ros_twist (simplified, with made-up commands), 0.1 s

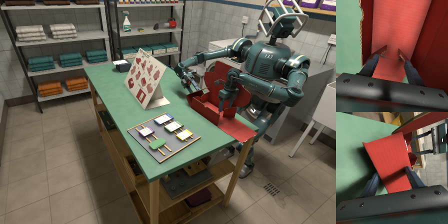R 531 -119 79, -9 86 -50, 9 50 86, 66. L 507 131 88, 0 0 -100, -100 -2 0, 66. Base. Camera 1300 749 697, -45 -69 -57, -85 52 4

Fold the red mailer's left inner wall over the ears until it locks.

right_twist: {linear: {x: 0.002, y: 0.004, z: 0.000}, angular: {x: 0.00, y: 0.00, z: 0.00}}
right_gripper: {position: 0.066}
left_twist: {linear: {x: 0.000, y: 0.003, z: 0.003}, angular: {x: 0.00, y: 0.00, z: 0.00}}
left_gripper: {position: 0.065}
cmd_vel: {linear: {x: 0.000, y: 0.000}, angular: {z: 0.00}}
